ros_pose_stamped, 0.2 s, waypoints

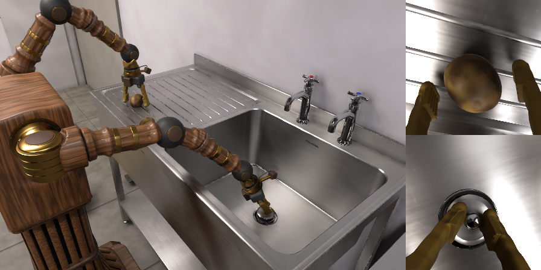R 660 -427 47, 42 -27 -87, -53 -85 0, 18. L 466 184 300, 0 0 -100, 50 -87 0, 91. Camera -10 -939 889, 50 68 -54, 80 -60 0
right_pose: {position: {x: 0.6605, y: -0.4275, z: 0.0469}, orientation: {x: 0.929, y: -0.267, z: 0.245, w: 0.072}}
right_gripper: {position: 0.0184}
left_pose: {position: {x: 0.4656, y: 0.1838, z: 0.2998}, orientation: {x: -0.966, y: -0.257, z: -0.001, w: 0.002}}
left_gripper: {position: 0.0909}

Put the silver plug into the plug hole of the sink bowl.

right_pose: {position: {x: 0.6614, y: -0.4275, z: 0.0414}, orientation: {x: 0.929, y: -0.267, z: 0.247, w: 0.071}}
right_gripper: {position: 0.0000}
left_pose: {position: {x: 0.4655, y: 0.1836, z: 0.2996}, orientation: {x: -0.966, y: -0.257, z: -0.001, w: 0.002}}
